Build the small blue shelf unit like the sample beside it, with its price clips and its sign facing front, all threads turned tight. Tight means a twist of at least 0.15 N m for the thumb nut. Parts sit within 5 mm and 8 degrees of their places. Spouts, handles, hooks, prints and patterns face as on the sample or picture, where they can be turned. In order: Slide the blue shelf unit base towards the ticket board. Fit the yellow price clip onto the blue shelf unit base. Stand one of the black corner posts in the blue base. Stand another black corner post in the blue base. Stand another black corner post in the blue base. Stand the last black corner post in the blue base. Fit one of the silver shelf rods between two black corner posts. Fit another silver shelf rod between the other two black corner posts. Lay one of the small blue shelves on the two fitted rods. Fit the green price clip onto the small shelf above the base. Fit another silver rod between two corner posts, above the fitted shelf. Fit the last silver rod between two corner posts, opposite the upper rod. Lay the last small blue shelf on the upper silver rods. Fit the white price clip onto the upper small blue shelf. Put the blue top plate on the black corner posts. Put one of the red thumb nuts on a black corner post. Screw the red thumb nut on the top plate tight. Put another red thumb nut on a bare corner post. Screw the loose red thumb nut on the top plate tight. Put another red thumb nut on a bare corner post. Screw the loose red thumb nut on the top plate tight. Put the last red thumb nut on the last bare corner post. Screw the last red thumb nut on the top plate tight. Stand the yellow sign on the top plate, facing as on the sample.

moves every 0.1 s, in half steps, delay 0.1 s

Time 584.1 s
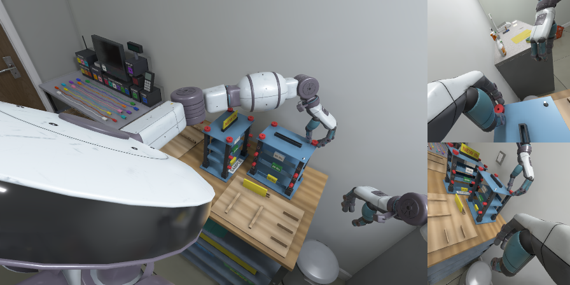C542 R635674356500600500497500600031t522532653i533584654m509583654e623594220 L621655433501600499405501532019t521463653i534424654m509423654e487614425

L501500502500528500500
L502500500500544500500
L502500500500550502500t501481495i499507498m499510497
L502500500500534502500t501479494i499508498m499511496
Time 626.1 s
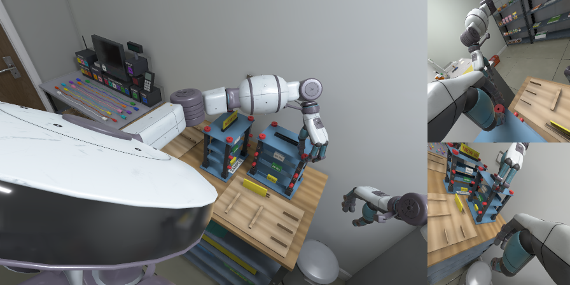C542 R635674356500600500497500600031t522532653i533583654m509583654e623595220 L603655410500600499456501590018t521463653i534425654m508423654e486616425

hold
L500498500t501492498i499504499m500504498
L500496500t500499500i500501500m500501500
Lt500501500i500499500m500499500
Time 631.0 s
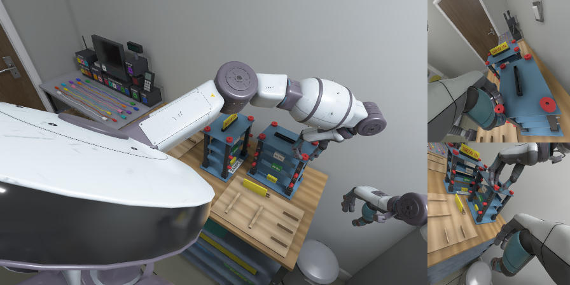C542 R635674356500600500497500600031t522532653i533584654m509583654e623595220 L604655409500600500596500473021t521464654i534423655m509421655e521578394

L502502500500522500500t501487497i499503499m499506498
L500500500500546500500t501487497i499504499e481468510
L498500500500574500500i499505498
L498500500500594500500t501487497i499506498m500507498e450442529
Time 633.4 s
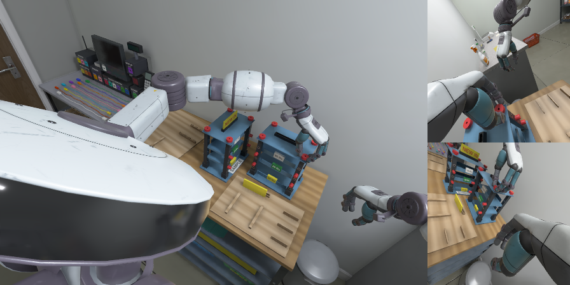C542 R635674357501600500497500600031t522532653i533584654m509583654e623594220 L603654410500600500416500554018t521461654i534423655m509423655e470604432

L503500497500594502500
L503500497500568502500
L501500496500530502500
hold
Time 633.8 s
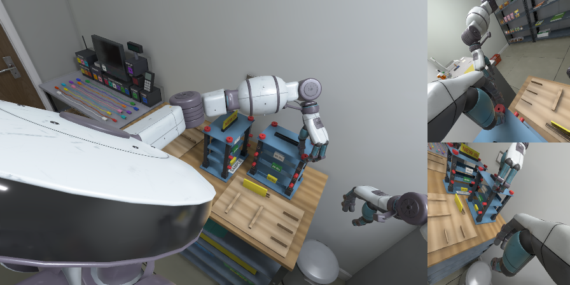C542 R635674356500600500497500600031t522532653i533584654m509583654e623594220 L603655410501600499455501589018t521462654i534424655m509423655e486618425

hold
hold
hold
hold
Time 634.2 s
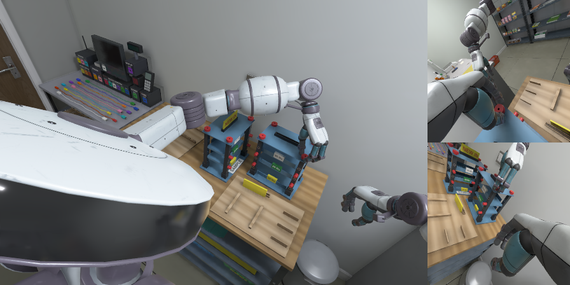C542 R635674356500600500497500600031t522532653i533584654m509583654e623595220 L603655410501600499456501590018t520462654i534424655m509423655e487618424

hold
L501498496t501491498i499503499m500504499
L503496497t500498500i500501500m500501500
Lt500501500i500499500m500499500
L501494496
L500494498t500500499i500499500m500498500
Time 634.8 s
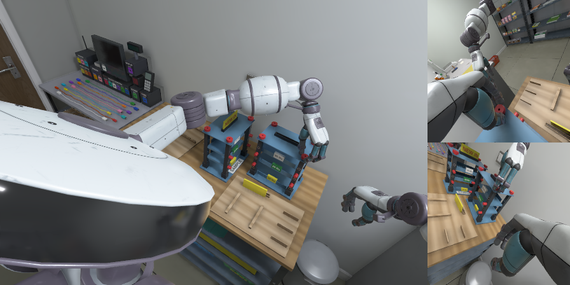C542 R635674356500600500497500600031t522532653i533584654m509583654e623595220 L603654410500600499456501590021t520464654i534423655m509422655e488618424

L500496498501496502500t500499499i500498500
L500498500501478502500t500502499i500495500m500496500
L500498500500458500500t501506499i500492500m500493499
L498500500500434500500t501506499i500494500m500494499
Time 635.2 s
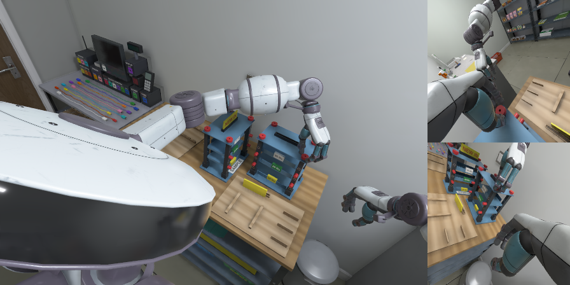C542 R635674356500600500497500600031t522532653i533584654m509583654e623595220 L604653410499600500447500585027t520466654i534420655m509419655e486617425

L498500500500418500500t501503500m500497500
L498500500500414498500
L498500500500418498500t500499500
L500500498500422498500t500499500
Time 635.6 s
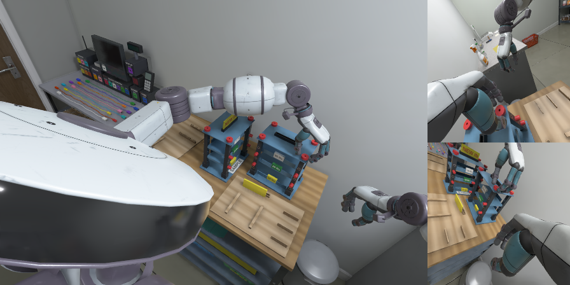C542 R635674356500600500497500600031t522532653i533584654m509583654e623595220 L603653410499600499409499542035t521470653i534415655m509415655e473617430

L500500498502424499500t500499500
L500500498502424499500
L500500498502420499500
L500498500502416499500
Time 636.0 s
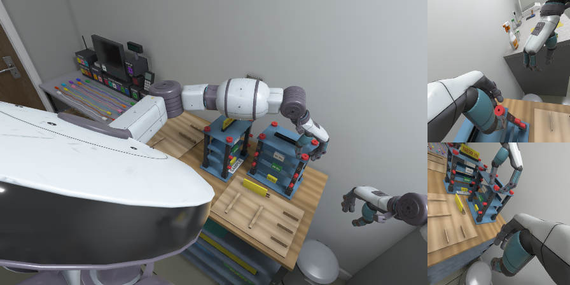C542 R635674356500600500497500600031t522532653i533584654m509583654e623595220 L603653409499600499401499487034t521470653i534415655m509415655e467613433

L500500498502414499500
L502500499502406500500
L504502501504400501500e577488471
L504500499503398503500
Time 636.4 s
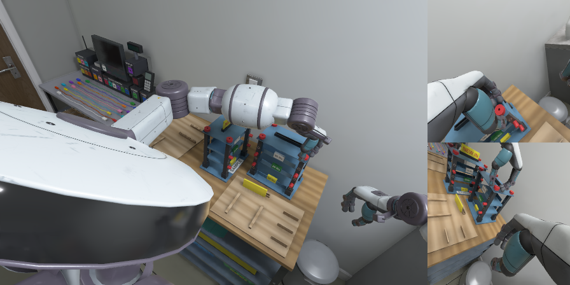C542 R635674356500600500497500600031t522532653i533584654m509583654e623595220 L603653409501600497430499428034t521469653i534415655m509415655e474611431

L502498499503396503500e598490453
L500500498503396503500e597458449
L500500498503396503500e594416444
L500498500503396503500e591396437
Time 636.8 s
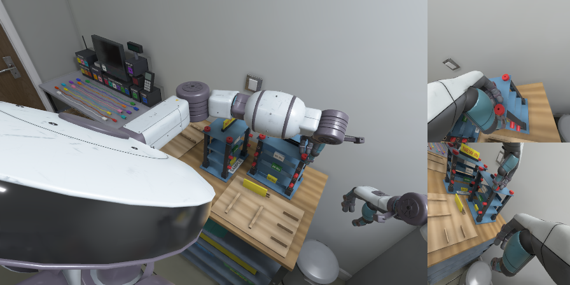C542 R635674356500600500497500600031t522532653i533584654m509583654e623595220 L604654409502600498499498400034t521469653i534415655m509415655e492608422

L500496502503396505500e589402429
L501498502503396505500e583414421
L501496502503396503500e577426418
L500496502501396502500e571442418
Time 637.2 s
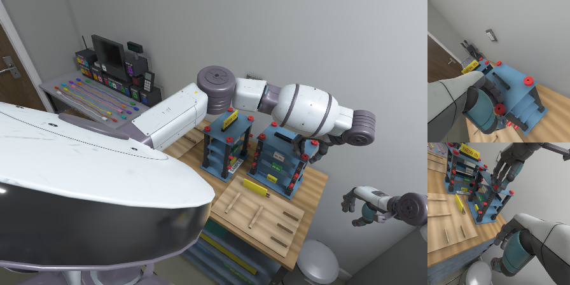C542 R635674356500600500497500600031t522532653i533584654m509583654e623595220 L604654409501600499568499427034t521469653i534415655m509415655e510588409

L500496502501406502500e561462426
L502492500501442502500
Le515496481
hold
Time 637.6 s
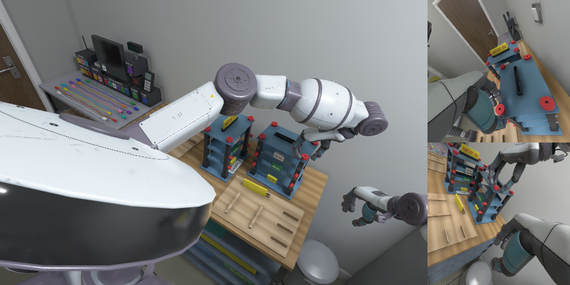C542 R635674356500600500497500600031t522532653i533584654m509583654e623595220 L604654409500600500596500473034t521469653i534415655m509415655e521580395

hold
hold
L500500500500500500500
hold
